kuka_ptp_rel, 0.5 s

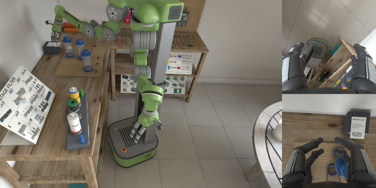R joints 52 18 53 38 48 -110 93, 494 -636 205, 35 -11 -93, -29 -96 0, 30, tips 18 -23 146, 18 23 147, -18 23 146, -18 -23 147. L joints 73 -43 96 65 105 165 -137, 180 509 222, 0 0 -100, 98 20 0, 126, tips 18 74 147, 18 -74 147, -18 -74 147, -18 74 147. Torso joints 830. Base. Camera 474 953 965, -35 -64 -68, -91 41 8

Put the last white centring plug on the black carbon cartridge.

R: PTP_REL {A1 11.40, A2 7.88, A3 -10.94, A4 -2.46, A5 -0.67, A6 18.04, A7 -10.78}
R: GRIP(30.0)
L: PTP_REL {A1 0.00, A2 0.06, A3 -0.03, A4 -0.05, A5 0.01, A6 -0.01, A7 0.00}
